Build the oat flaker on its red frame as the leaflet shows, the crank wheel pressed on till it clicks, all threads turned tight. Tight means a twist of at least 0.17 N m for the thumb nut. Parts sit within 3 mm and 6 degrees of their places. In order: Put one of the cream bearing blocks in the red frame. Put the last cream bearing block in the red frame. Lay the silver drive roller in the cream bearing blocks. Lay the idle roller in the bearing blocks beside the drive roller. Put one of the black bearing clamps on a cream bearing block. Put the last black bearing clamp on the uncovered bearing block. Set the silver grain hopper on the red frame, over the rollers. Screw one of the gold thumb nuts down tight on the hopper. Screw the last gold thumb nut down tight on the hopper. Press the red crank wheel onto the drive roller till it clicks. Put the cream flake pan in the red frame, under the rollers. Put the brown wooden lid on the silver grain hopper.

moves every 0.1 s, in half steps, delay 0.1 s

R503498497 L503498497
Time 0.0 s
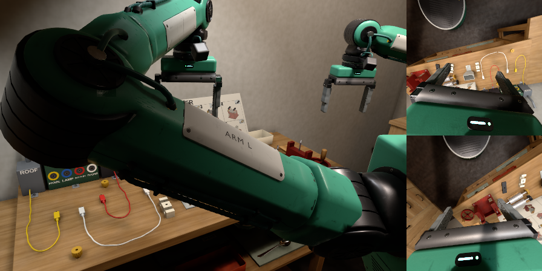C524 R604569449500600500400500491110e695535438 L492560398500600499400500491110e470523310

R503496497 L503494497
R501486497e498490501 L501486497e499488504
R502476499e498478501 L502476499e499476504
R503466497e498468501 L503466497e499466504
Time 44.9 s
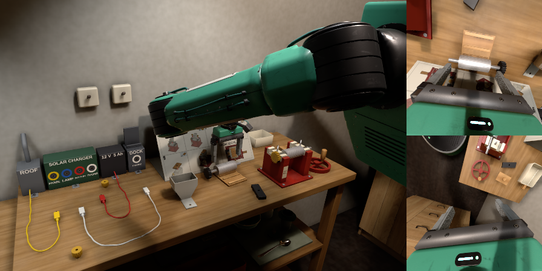C524 R644570523500600500415500553100e728515480 L526636495500600500415500447108e481564415

L499532498
L501538497
L501532497
L499518498
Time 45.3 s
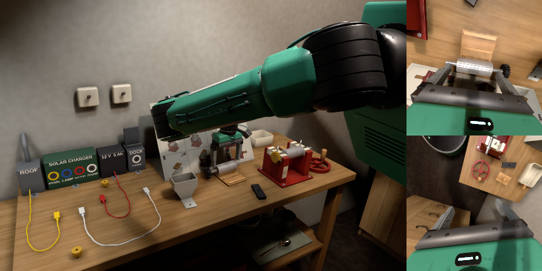C524 R644570523500600500415500553100e728515480 L526642495500600500415500447108e483567415

hold
L499498498
L499498498500500500471
hold
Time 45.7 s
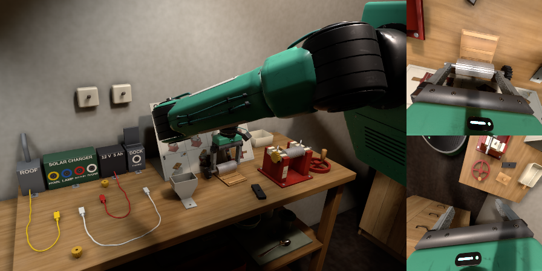C524 R644570523500600500415500553100e728515480 L526644495500600500415500447093e483568415

hold
hold
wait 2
L501464497e491478505
L506426498e486466507
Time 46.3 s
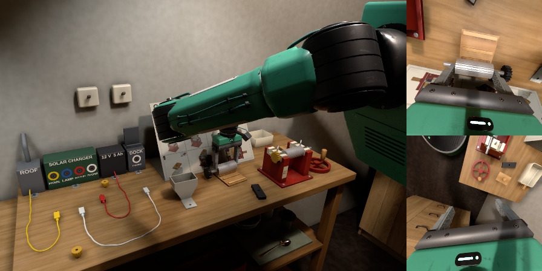C524 R644570523500600500415500553100e728515480 L526642495500600499415500447089e483566415

L524394502e491462516
L550380503500502500500e504464528
L579386507500504500500e521466546
L603406509500504500500e540476558
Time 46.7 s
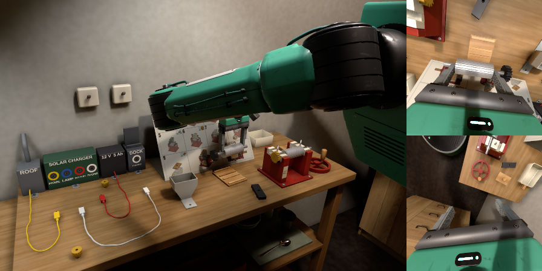C524 R644570523500600500415500553100e728514480 L536619496500600500415500448089e482558420

L617428513500504500500e555484565
L622444513500504500500e568486569
L627460511500506500500e578492568
L627472511e585496563
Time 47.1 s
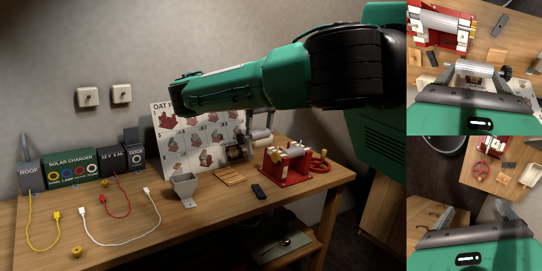C524 R644570524500600500415500553100e728514480 L562607500500600499413499451089e496556434

L619490510502504499500
L599508509502504499500
L558526502
L523534498500502500500
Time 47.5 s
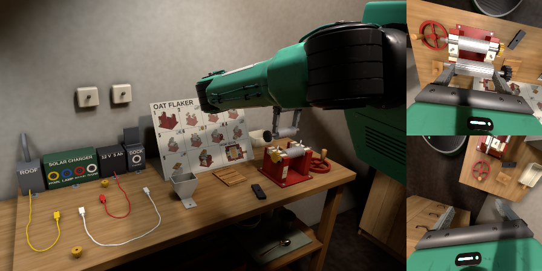C524 R644570523500600500415500553100e728514480 L583608502500600500412500453089e509557442

L501526497
L497510497
L497500497
hold
